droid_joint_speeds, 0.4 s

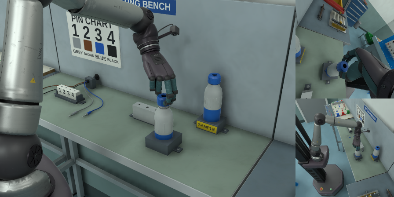R joints -36 28 -23 87 -23 83 119, 505 48 169, -1 1 -100, -16 -99 -1, 34, tips 15 21 125, 24 71 125, 6 70 125, -10 43 56, -22 42 51. Torso joints 590. Base. Camera -33 -617 604, 52 72 -45, 80 -60 -3

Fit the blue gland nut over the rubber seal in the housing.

[0.13, 0.24, -0.13, -0.33, 0.47, 0.44, 0.61, 0.59, -0.002, -0.040, 0.006, -0.001, 0.022, 0.003, 0.001, 0.028, 0.006, 0.000, 0.000, 0.000, 0.000, 0.000, 0.000, 0.000, 0.000, 0.000, 0.000]
